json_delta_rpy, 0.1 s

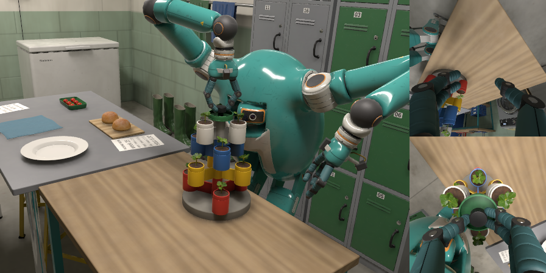R 337 32 338, 0 0 -100, 73 -69 0, 23, tips 0 -21 145, 12 19 146, -12 19 146. L 379 365 200, 18 -40 -90, 91 42 0, 61, tips 0 40 146, 12 -39 147, -12 -39 147. Base. Camera 1285 720 675, -73 -58 -35, -63 78 3

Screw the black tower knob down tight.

{"right": {"rotation": {"roll": 0.0, "pitch": 0.0, "yaw": -5.7}, "grip": 0.06}}
